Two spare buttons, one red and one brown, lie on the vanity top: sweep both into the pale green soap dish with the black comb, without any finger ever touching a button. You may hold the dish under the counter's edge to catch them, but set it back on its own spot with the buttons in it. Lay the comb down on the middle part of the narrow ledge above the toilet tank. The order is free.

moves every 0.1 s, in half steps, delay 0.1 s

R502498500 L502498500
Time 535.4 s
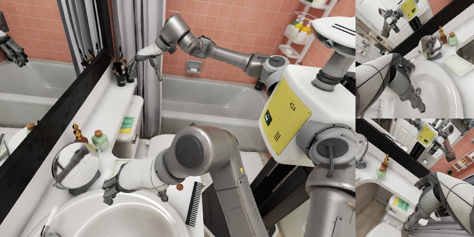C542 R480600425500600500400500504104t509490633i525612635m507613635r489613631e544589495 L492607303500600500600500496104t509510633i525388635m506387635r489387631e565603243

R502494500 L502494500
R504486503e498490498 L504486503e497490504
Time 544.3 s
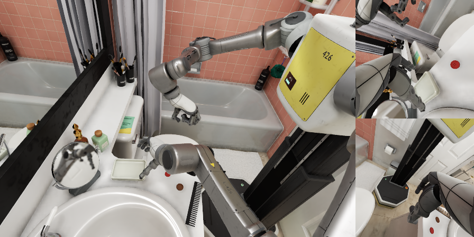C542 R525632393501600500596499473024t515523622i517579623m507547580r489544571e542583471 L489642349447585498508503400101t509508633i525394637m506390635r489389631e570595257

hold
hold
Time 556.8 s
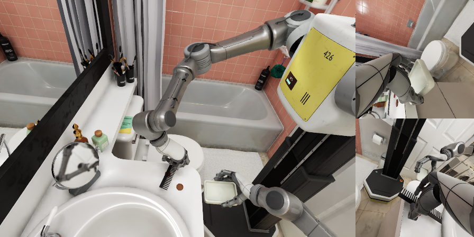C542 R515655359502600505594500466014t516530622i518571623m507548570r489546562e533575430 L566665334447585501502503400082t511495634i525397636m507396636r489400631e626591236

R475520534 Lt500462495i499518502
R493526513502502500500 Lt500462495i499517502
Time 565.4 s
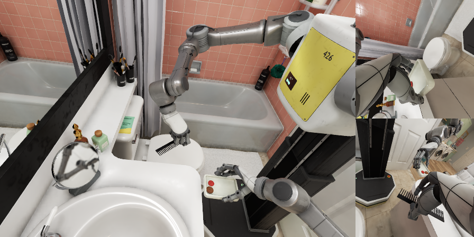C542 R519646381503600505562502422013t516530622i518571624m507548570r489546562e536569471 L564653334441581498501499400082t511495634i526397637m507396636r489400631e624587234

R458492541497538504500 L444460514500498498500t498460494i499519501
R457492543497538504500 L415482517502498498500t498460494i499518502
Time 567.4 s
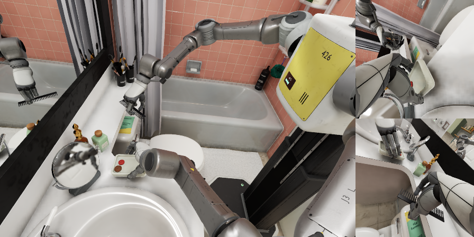C542 R468645420502600498433500426013t516530622i518571624m507548570r489546562e549569494 L477652350447585498509503400082t511495634i526397636m508396636r489400631e555582260

R449504531500538502500 L500522498t498463495m499517499
R449504531500538500500 L502510500t498463495
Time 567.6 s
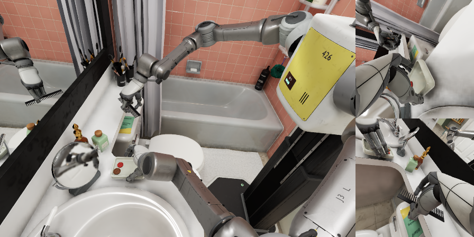C542 R463646423502600498423500436013t516530622i518571624m507548570r489546562e549571493 L476656350448585498510503401082t511495634i526397637m507396636r489400631e555584262

R449504533500538500500 Lt498462495
R449504531500540502500 Lt498462494m499518499
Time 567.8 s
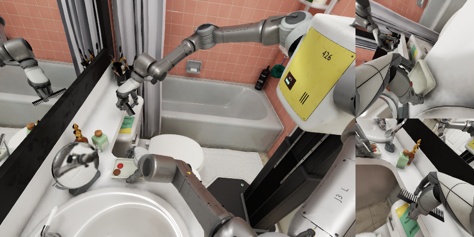C542 R457646427502600497415500448013t516530622i518571624m507548570r489546562e548573491 L476657350447585498510503401082t511495634i526397637m507396636r489400631e556585262

R451504532502540502500 L504498501t499462494
R452510530502538500500 Lt499462494
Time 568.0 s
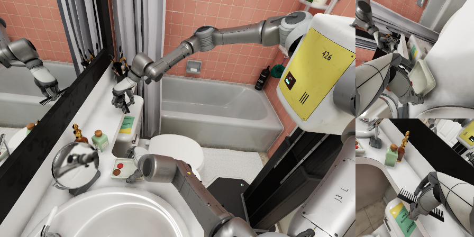C542 R451647430502600496408500460013t516530622i518571624m507548570r489546562e547575488 L476657350447585497510503401082t511495634i526397637m507396636r489400631e556585262

R449518525502538500500 Lt499462495
R450528517502536502500 Lt498464495i498516501m499517499
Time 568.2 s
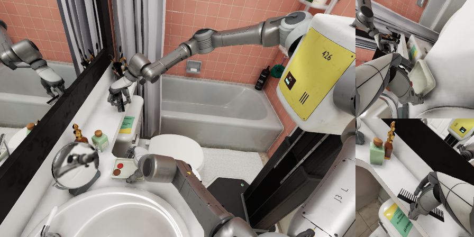C542 R446648433502600496404501473013t516530622i518571624m507548570r489546562e546577485 L476657350447585497510503401082t511495634i526397637m507396636r489400631e556585262

R455538510502534502500 Lt498466496i499515501
R465542504502528502500 Lt498467496i499514501m499516499
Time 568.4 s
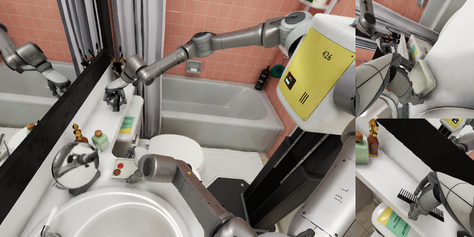C542 R440651435501600496401501486013t516530622i518571624m507548570r489546562e544580479 L476657350447585497510503401082t511495634i526397637m507396636r489400631e556585262

R474540499502522502500 Lt498468497
R484534499502514500500 Lt498469498i499513502m499515500
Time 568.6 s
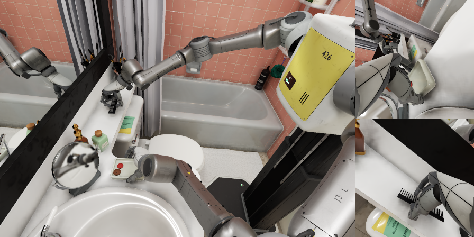C542 R436655436501600495400501497013t516530622i518571624m507548570r489546562e542583471 L476657350447585497510503401082t511495634i526397636m507396636r489400631e556585262

R496524499 Lt498471498i499512502
R502514500502502502500 L502498500t498468497i499513502
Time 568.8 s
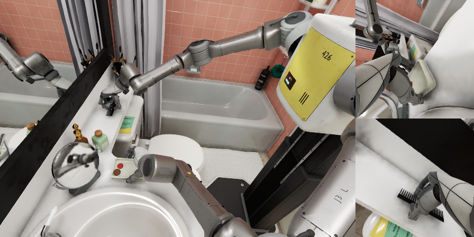C542 R434659436501600495400501503013t516530622i518571624m507548570r489546562e541585465 L476657350447585497510503401082t511495634i526397636m507396636r489400631e556585262

Lt499461494i499518501m499517499
Lt499458493i498520501m499518499
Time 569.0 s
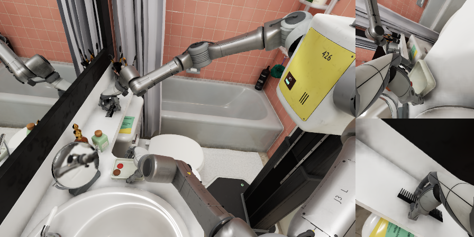C542 R433661436500600496400501503013t516530622i518571624m507548570r489546562e541586464 L476657350447585498510503401082t511495634i526397637m507396636r489400631e556585262

Lt500456492i498522500m499521499r500501500
Lt500456492r500502500
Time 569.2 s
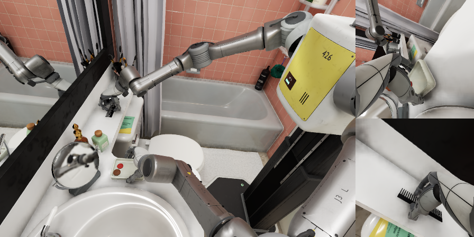C542 R433661436500600496400500504013t516530622i518571624m507548570r489546562e541586464 L476657350447585497510503401082t511495634i526397636m507396636r489400631e556585262

Rt501503499i500498499 Lt499478499i499511501m500511500r500501500
Rt500501500i500500501 Lt500501500i500500501m500501500r500499500
Rt500499500i500501500 Li500499500m500499500r500498500
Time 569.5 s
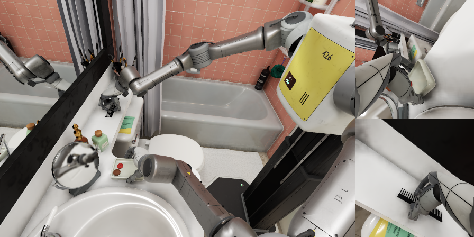C542 R433661436500600496400500504013t516530622i518571623m507548570r489546562e541586464 L476657350447585497510503401082t511495634i525397636m507396636r489401631e556585262

Li500499500r500497500
Rt500498500i500502500 Lt500499500m500499500
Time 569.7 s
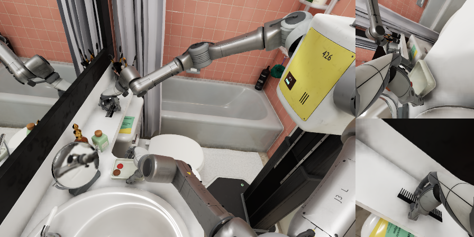C542 R433661436500600496400500504014t516529622i518571624m507548570r489546562e541586464 L476657350447585498510503401086t511498634i526396636m507395636r489400631e556585262

Rt500498500i500502500 Lt500499500i500499500m500499500r500498500
Rt499495500i499506500 Lt499504500i500498501m500495500r500495500
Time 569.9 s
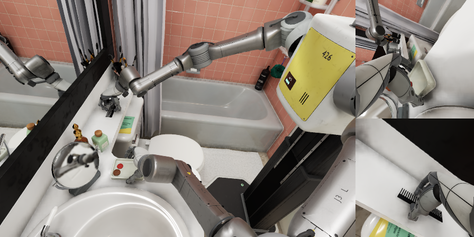C542 R433661436500600496400500504015t516528622i518572624m507548570r489546562e541586463 L476657350447585498510503401087t511498634i526396636m507394636r489398631e556585262

Rt499494500i499507500m500499505r500499504 Lt498511500i500494500m500493500r500492500
Rm500499507r500499506 Lt498511499i499494499m499495500r500493500
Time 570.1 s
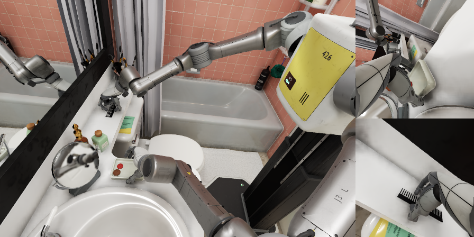C542 R433661436500600496400500504019t516526622i518575624m507548570r489546562e541586463 L476657350447585498510503401091t510500634i526393636m507392636r489396631e556585262

Ri499503500m500499508r500498507 Lt499506500m499499500
Rm500500506r500499505
